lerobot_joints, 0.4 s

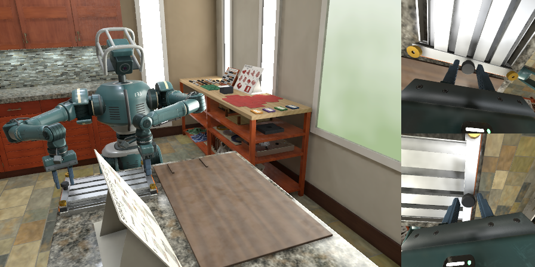R joints 78 56 -72 97 -96 98 24, 478 -298 980, 1 0 -100, 28 -96 0, 40. L joints 96 15 -96 83 -84 86 -21, 486 21 979, 0 0 -100, -100 -3 0, 40. Torso joints 404. Base. Camera 1627 -129 1524, -89 31 -33, 33 94 -3
{"right_j1.pos": 77.9, "right_j2.pos": 55.8, "right_j3.pos": -72.0, "right_j4.pos": 97.5, "right_j5.pos": -96.0, "right_j6.pos": 98.3, "right_j7.pos": 23.7, "right_grip.pos": 37, "left_j1.pos": 95.5, "left_j2.pos": 15.1, "left_j3.pos": -96.1, "left_j4.pos": 83.2, "left_j5.pos": -84.3, "left_j6.pos": 86.0, "left_j7.pos": -20.8, "left_grip.pos": 37, "t1.pos": 403.9, "forward.pos": 0.0, "left.pos": 0.0, "turn_left.pos": 0.0}

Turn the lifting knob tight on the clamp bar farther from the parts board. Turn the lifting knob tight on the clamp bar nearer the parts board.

{"right_j1.pos": 79.7, "right_j2.pos": 55.8, "right_j3.pos": -74.3, "right_j4.pos": 97.2, "right_j5.pos": -95.1, "right_j6.pos": 97.8, "right_j7.pos": -25.3, "right_grip.pos": 37, "left_j1.pos": 97.3, "left_j2.pos": 15.1, "left_j3.pos": -98.4, "left_j4.pos": 83.3, "left_j5.pos": -82.0, "left_j6.pos": 84.1, "left_j7.pos": 27.9, "left_grip.pos": 37, "t1.pos": 402.6, "forward.pos": 0.0, "left.pos": 0.2, "turn_left.pos": 0.0}
